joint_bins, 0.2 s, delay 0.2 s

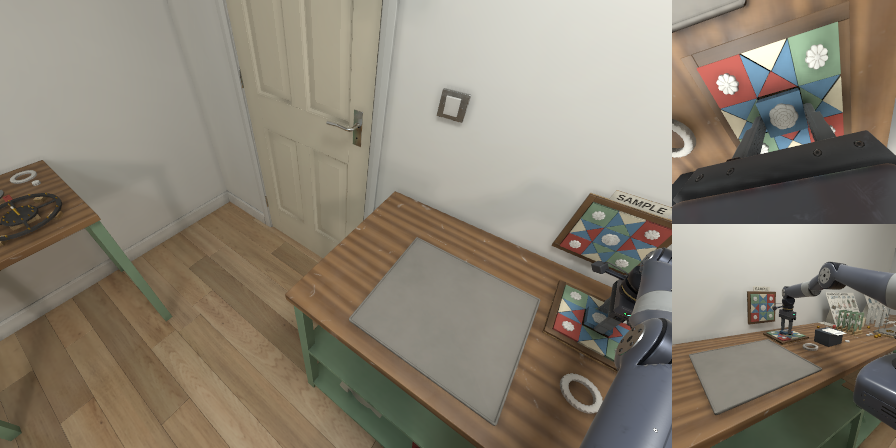R joints 6 86 13 0 79 -99, 754 -77 46, 4 0 -100, 100 5 4, 56. Torso joints 541. Base. Camera 5 206 771, 55 46 -70, 65 -76 0

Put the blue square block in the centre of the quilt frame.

128 130 126 128 128 128 118 128 128 128 128
